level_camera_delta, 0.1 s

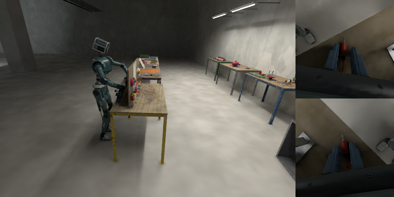R -401 817 1866, -29 87 -41, -81 0 58, 20. L -373 817 2577, -37 87 34, 68 0 73, 24. Base. Camera 835, 1 38 93, 100 -2 0

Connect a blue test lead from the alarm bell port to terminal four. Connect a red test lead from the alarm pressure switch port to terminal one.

R500502500 L499502499 B500500500
